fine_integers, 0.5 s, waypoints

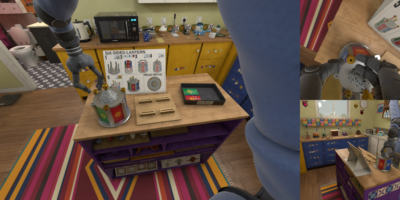R 676 188 182, -5 -10 -99, 45 -89 6, 28, tips 0 -26 176, 15 25 178, -15 24 178. Camera 137 -15 555, 72 -13 -68, -18 -98 0
67630,18807,18231,29772,7026,-1129,2775,0,-2575,17633,1517,2463,17768,-1517,2437,17819

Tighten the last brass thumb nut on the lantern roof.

67476,18657,16980,25137,18113,-1539,2735,0,-2560,17627,1517,2383,17788,-1517,2429,17824
